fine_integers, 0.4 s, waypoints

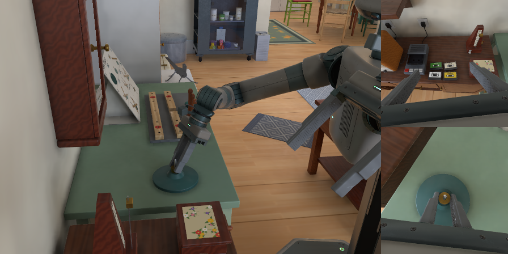R 639 -17 52, 41 23 -88, 49 -87 0, 29. L 360 499 408, 65 20 -73, 31 -95 2, 128. Base. Camera 555 1034 743, 3 -89 -46, -100 -4 1
63855,-1678,5200,-28381,-7349,-7097,2860,35990,49912,40779,-28014,-4651,-11052,12800,0,0,0

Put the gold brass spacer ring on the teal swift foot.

63826,-1670,5129,-28388,-7353,-7108,4960,35994,49926,40772,-28001,-4644,-11068,12800,5,-23,-1
